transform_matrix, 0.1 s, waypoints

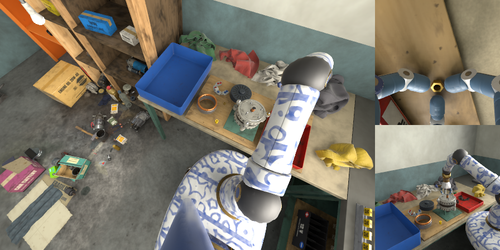R 604 -86 16, 0 1 -100, 64 -77 -1, 19, tips 0 -18 132, 15 9 132, -15 9 132. Base. Camera -8 179 711, 35 19 -92, 48 -88 0
matrix: 0.767 0.642 -0.002 0.604 0.642 -0.767 0.005 -0.086 0.002 -0.005 -1.000 0.016; gripper: 0.019; thumb: 0.000 -0.018 0.132; index: 0.015 0.009 0.132; middle: -0.015 0.009 0.132
base: 0.000 0.000 0.000

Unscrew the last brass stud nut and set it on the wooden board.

matrix: 0.821 0.571 0.000 0.600 0.571 -0.821 0.005 -0.083 0.003 -0.004 -1.000 0.045; gripper: 0.023; thumb: 0.000 -0.019 0.132; index: 0.017 0.010 0.132; middle: -0.017 0.010 0.132
